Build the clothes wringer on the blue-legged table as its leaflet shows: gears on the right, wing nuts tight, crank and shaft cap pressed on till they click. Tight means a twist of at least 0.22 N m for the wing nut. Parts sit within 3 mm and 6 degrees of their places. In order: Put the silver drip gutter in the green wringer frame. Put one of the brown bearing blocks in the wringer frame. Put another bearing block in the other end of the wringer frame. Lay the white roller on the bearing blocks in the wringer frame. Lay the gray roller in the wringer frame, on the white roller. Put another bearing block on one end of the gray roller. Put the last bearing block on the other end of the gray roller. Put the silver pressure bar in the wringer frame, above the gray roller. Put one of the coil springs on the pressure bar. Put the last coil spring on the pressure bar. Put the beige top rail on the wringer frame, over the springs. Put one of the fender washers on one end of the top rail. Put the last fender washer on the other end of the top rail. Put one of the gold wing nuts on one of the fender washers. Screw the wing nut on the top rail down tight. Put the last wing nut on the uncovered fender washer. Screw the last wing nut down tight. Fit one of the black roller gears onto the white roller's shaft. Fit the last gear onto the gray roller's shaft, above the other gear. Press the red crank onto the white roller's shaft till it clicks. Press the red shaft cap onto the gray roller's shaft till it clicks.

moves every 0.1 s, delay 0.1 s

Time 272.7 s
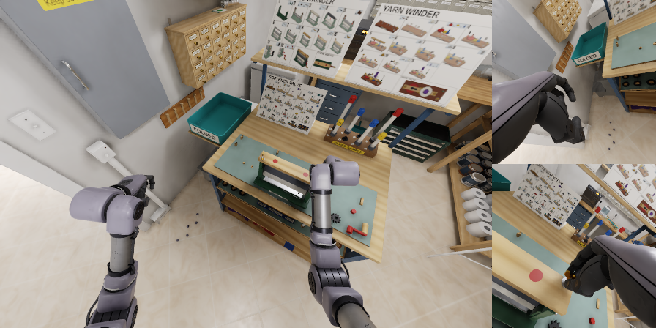C555 R583651341500600510547491588010t515531625i521556626m505557626r488542557l472540552e558643245 L411640312497600504513504401018t516476608i523431610m505456574r489460566l473462560e413647225 E500555

hold
hold
hold
R500502500
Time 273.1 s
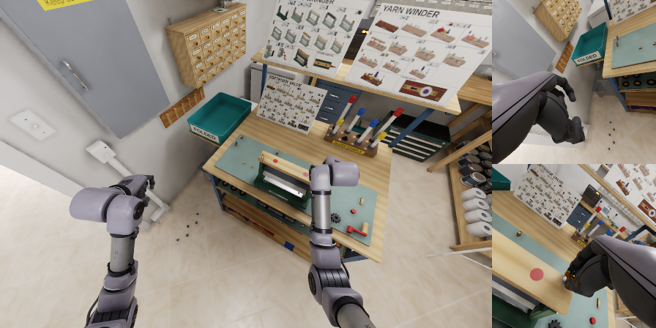C555 R583652341500600510547491588010t515531625i521555626m505557625r488542557l472540552e558644244 L411640312497600504513504401018t516476608i523431610m505456574r489460566l473462560e413647225 E500555

R500504500
R500504500
hold
hold
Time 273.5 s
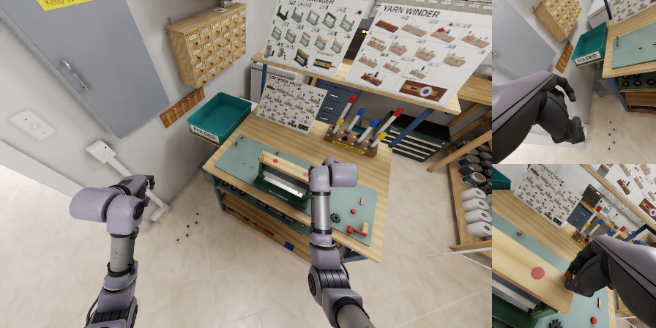C555 R583653341500600510547491588010t515531625i521555626m505557625r488542557l472540552e558644244 L411640312497600504513504401018t516476608i523431610m505456574r489460566l473462560e413647225 E500555

Rt500508498i500498499m500497499
Rt500503500i500499500m500499500
Rt500499500i500501500m500501500
hold
Ri500501500m500501500
Rt500499500i500502500m500501500
Rt500497500i500503500m500503500
Rt500494499i501508500m500507500r500499502l500499502
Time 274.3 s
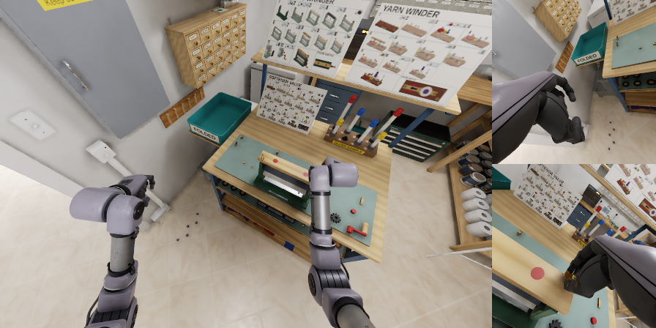C555 R583653341500600510547491588014t515529625i521557626m505559626r488542557l472540552e558644244 L411640312497600504513504401018t516476608i523431610m505456574r489460566l473462560e413647225 E500555

Ri501510500m500508500r500499505l500499504
Rt500498500r500499505l500499505
Rt500501500r500499505l500499504
Rt500503500r500499504l500499503
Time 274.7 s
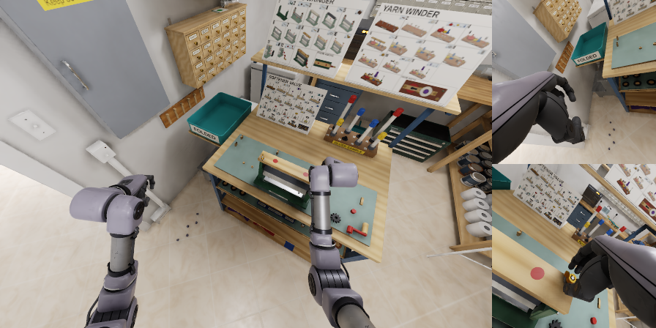C555 R583653341500600510547491588028t515524625i522567626m505567625r489541562l473539557e558644244 L411640312497600504513504401018t516476608i523431610m505456574r489460566l473462560e413647225 E500555

R500499500t500502500
R502491496
R505483492
R507479490
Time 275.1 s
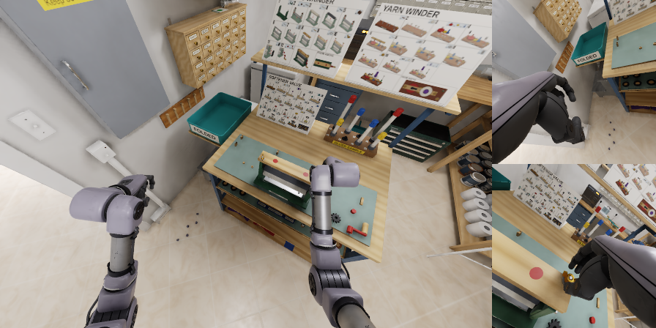C555 R583651340500600510547491588026t515526625i522568626m505567626r489540566l473538559e559644244 L411640312497600504513504401018t516476608i523431610m505456574r489460566l473462560e413647225 E500555

R506480491
R503487494
R501495498
hold
